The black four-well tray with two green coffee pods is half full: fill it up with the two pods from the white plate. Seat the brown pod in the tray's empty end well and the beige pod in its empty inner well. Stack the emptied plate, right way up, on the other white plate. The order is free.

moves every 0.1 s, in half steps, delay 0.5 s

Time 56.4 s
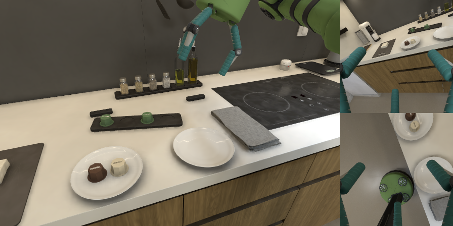C531 R512529343459590485456495590102e576505402 L528539223445508583583495556102e618573176

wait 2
R498500496497500500500
R493502490494500500500
R490504482489500500500
R482504472486502500500
R476506464480502500500e490498499
R471506455475502501500e487500499
R466506448468504502500e491496497
R462504442460504501500e489500497
R459504436456508500500e486500498
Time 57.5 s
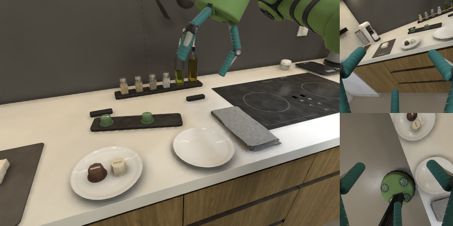C531 R511530341459589482456498590102e575505402 L528539223445508583583495555102e618573176

R452502432452508498500e483500498
R447500428449512498500e479500496
R442498428443514499500
R437496429439516497500
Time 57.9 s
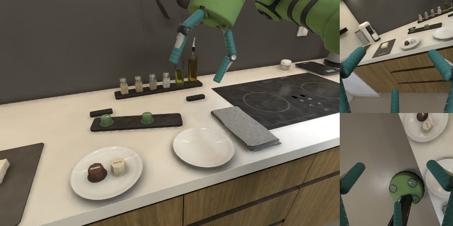C531 R507530335458586472457509590102e573505401 L528539223445508583583495555102e618573176

R435494432435520496500
R428492440432524496500e479508496
R424490447428526495500e477508495
R418492458426530496500e476510494
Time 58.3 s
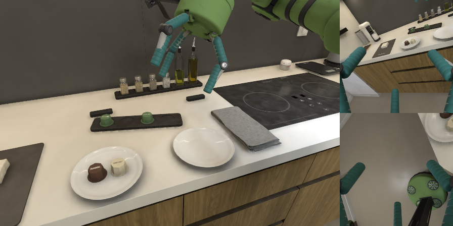C531 R500531325458578454462531587102e569505401 L528539223445508583583495556102e618573176

R416492470425532495500e476514494
R412496482425534498500e473520494
R412500496426534499500e472526492
R410508511429536505500e469536492
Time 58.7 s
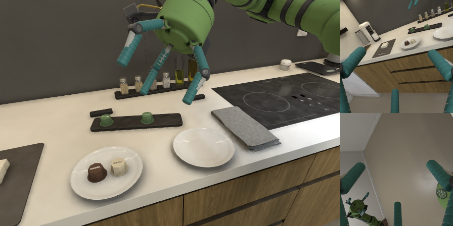C531 R490530314453560435471559575102e565507400 L528539223445508583583495556102e618573176

R409522523437540511500e466546490
R406544538448546520500e463560487
R412568549470550526500e463572484 Le500500500
R424590557491552527500e468580481
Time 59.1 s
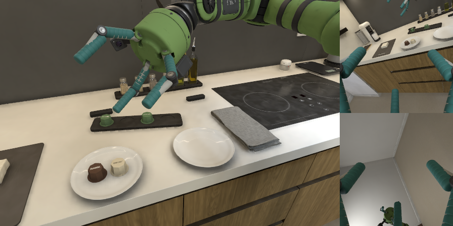C531 R478529309444535425483584552102e561510399 L528539223445508583583495556102e618573176

R439602558510552524500e478582482
R453610561523550516500e490586482
R467616557533548509500e497582483
R477620559540546502500e502578483
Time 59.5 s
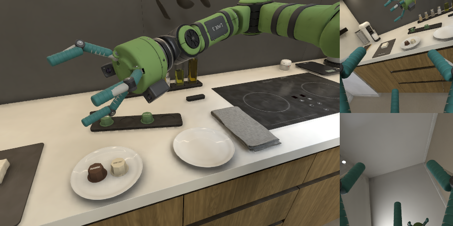C531 R464532312428507431485596525102e556518397 L528539223445508583583495556102e618573176

R487620557545544496500e508576483
R496618557546542492500e514576483
R506616555546540486500e519578480
R515610553545538482500e524576478
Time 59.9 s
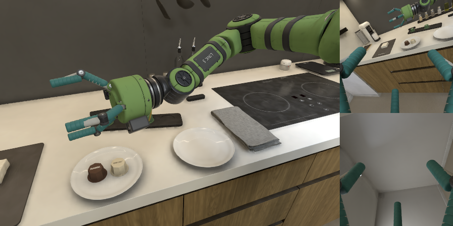C531 R455546320413498451480593532102e553530394 L528539223445508583583495555102e618573176

R521600550540536478500e526574478
R527588550538534475500e529572475
R531574546535532472500e532570475
R535562544530532471500e535568472
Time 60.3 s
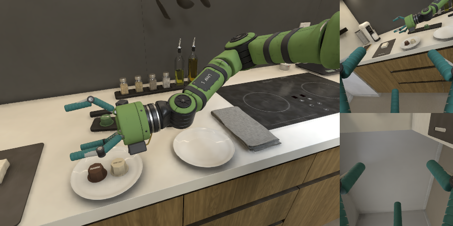C531 R452564328404508472491583555102e555542392 L528539223445508583583495555102e618573176

R541548541526530470500e535566469
R542538540520528470500e536562468
R545526537515526470500e536560468
R546520536512524470500e533554468
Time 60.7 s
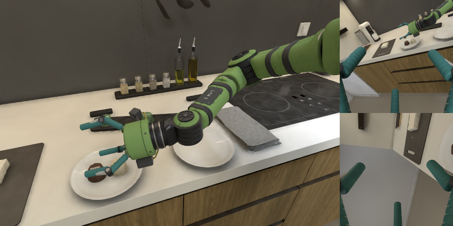C531 R455579336403522494511570570102e559552389 L528539223445508583583495555102e618573176

R546514533508520472500e532550467
R546512530506518473500e529544470
R543510527505514474500e526538472
R540508522502512477500e522530477
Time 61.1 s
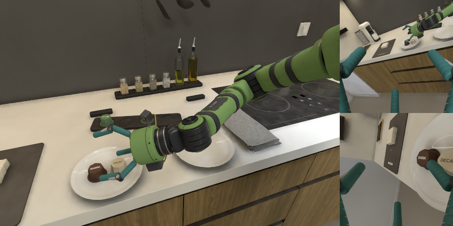C531 R461586342407536512532557576102e564562384 L528539223445508583583495555102e618573176

R533508518501508482500e518524481
R524506512501506487500e512518484
R516504510e508512488
R509502505501502496500
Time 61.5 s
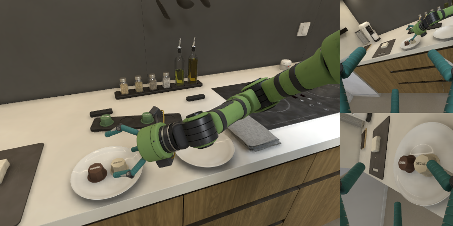C531 R468588347415548523547548574102e569568380 L528539223445508583583495555102e618573176

hold
hold
hold
R490512502500500500489
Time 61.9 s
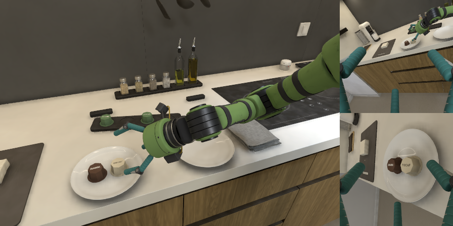C531 R473590350421556527555542572102e571572377 L528539223445508583583495555102e618573176

R480522503500500500471
R468538508
R459548511499500499477
R455550512
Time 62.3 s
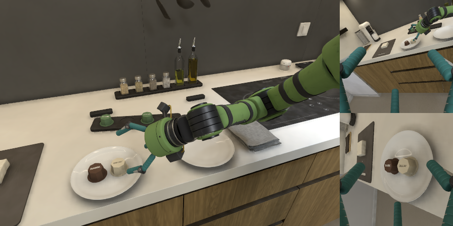C531 R473590351422556528556541572102e572572377 L528539223445508583583495555102e618573176

R458544512
R461538512500500500500
R464532512
R468528511
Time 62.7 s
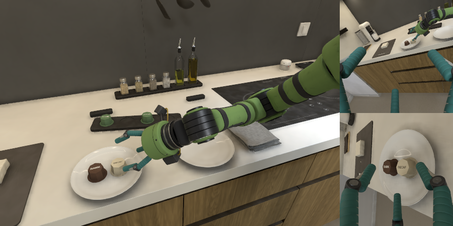C531 R470594351422557528556541572068e570573376 L528539223445508583583495556102e618573176

R472522509
hold
hold
hold
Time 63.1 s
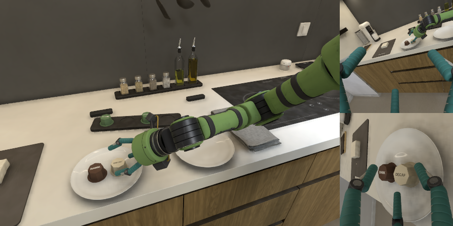C531 R463600353423557528556541572068e567574374 L528539223445508583583495556102e618573176

R500500500500500500460
R500500500500500500460
R500500500500500500460
hold
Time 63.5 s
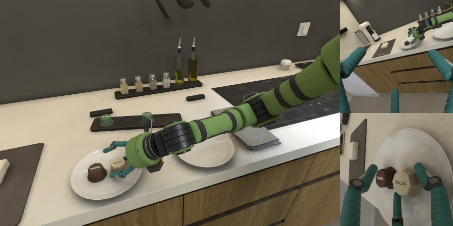C531 R460603355423557528556541572068e565574373 L528539223445508583583495556102e618573176

hold
R500500500
hold
R500500500500500500460
R500500500500500500490
R500500500500500500490
R500500500500500500490
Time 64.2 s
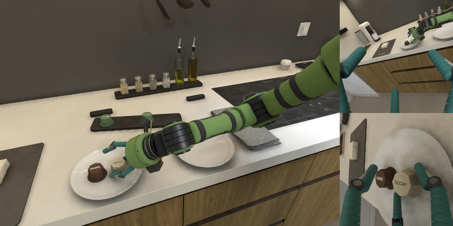C531 R460603354423557528556541572054e565574373 L528539223445508583583495555102e618573176

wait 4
R500480503
R500460508
R496432527
R496422551e495462540
R494434585
R493458615
R491480635
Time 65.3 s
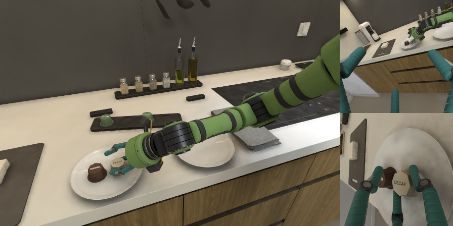C531 R460601355423557528556541572050e565573373 L528539223445508583583495555102e618573176

R489492645
R489496647e525448549
R489496647
R491498646
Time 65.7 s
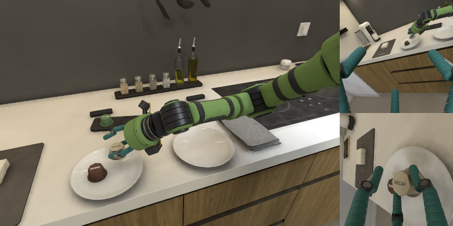C531 R459591365423557528556541572050e565567380 L528539223445508583583495555102e618573176

R491498646
R491506640
R492514630
R494526605
